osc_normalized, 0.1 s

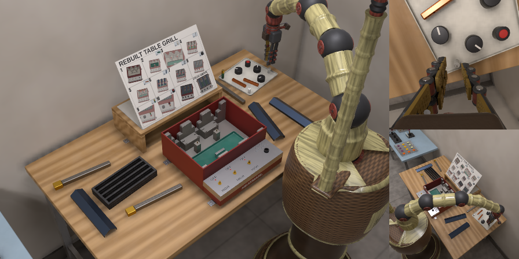R 651 -460 100, -1 0 -100, 93 -37 -1, 27. Base. Camera -371 1207 1503, 48 -53 -70, -74 -67 0

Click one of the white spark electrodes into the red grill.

[0.002, -0.018, -0.016, 0.000, 0.000, 0.000, 0.60, 0.000, 0.000, 0.000]
